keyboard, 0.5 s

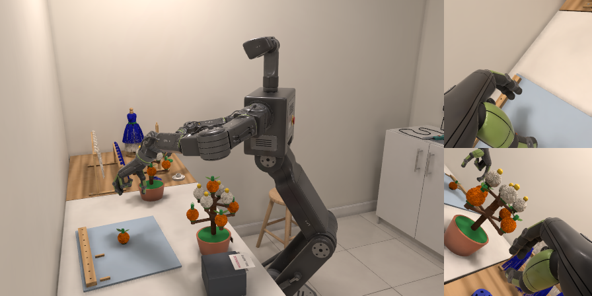R -290 579 1774, -43 78 -45, -40 -61 -68, 20, tips 15 29 124, 24 64 126, 7 65 125, -10 40 66, -22 39 60. L -340 560 1290, 0 100 2, 100 0 -4, 69, tips 15 -4 125, 24 -89 126, 6 -89 126, -10 -40 66, -21 -39 60. Base. Camera 721, 0 29 96, 100 1 0

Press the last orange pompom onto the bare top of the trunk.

R> x1 L> a9 f51 s94 q14 x1
